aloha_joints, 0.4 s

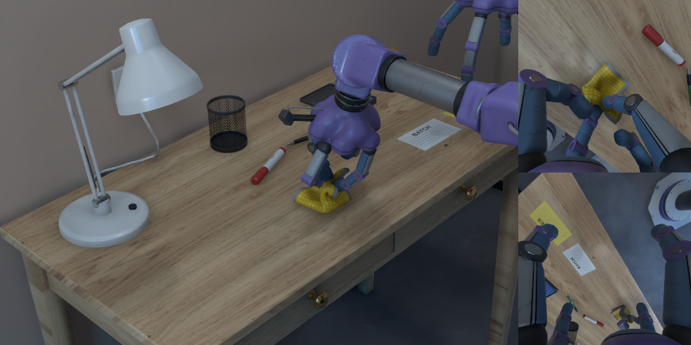R joints 48 -6 68 108 157 13, 709 -204 211, 0 0 -100, -19 98 0, 195, tips 0 -110 179, 109 0 179, 0 109 179, -109 0 179. L joints 53 -9 36 149 88 -14, 816 141 63, 25 -3 -97, 96 9 25, 3, tips 0 7 177, 34 0 132, 1 -16 181, -34 0 132. Camera -47 1212 917, 60 -61 -52, -73 -68 -5
[0.925, -0.152, 0.622, 2.601, 1.538, -0.245, 0.02, 0.000, 0.007, 0.177, 0.034, 0.000, 0.132, 0.001, -0.016, 0.181, -0.034, 0.000, 0.132, 0.836, -0.099, 1.190, 1.881, 2.743, 0.234, 1.00, 0.000, -0.110, 0.179, 0.109, 0.000, 0.179, 0.000, 0.109, 0.179, -0.109, 0.000, 0.179]

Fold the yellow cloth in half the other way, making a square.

[0.919, -0.152, 0.613, 2.623, 1.443, -0.206, 0.00, 0.000, 0.003, 0.175, 0.034, 0.000, 0.132, 0.001, -0.004, 0.174, -0.034, 0.000, 0.132, 0.836, -0.099, 1.189, 1.882, 2.742, 0.234, 1.00, 0.000, -0.110, 0.179, 0.109, 0.000, 0.179, 0.000, 0.109, 0.179, -0.109, 0.000, 0.179]
